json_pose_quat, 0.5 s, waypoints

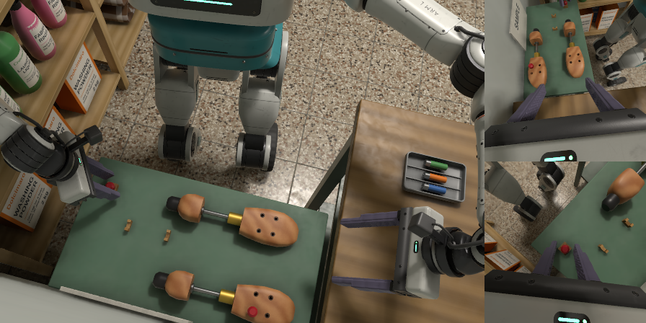R 426 -184 29, -12 23 -97, 89 46 0, 40. L 539 300 162, -8 -58 -81, -99 13 0, 94. Base. Camera 689 103 907, -37 0 -93, -10 99 4
{"right": {"position": [0.426, -0.184, 0.029], "rotation": [0.112, -0.517, -0.846, -0.068], "gripper": 0.040}, "left": {"position": [0.539, 0.300, 0.162], "rotation": [0.231, 0.628, -0.716, 0.200], "gripper": 0.094}, "base": [0.000, 0.000, 0.000]}

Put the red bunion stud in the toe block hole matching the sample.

{"right": {"position": [0.425, -0.184, 0.029], "rotation": [0.112, -0.517, -0.846, -0.071], "gripper": 0.000}, "left": {"rotation": [0.233, 0.624, -0.718, 0.202]}}
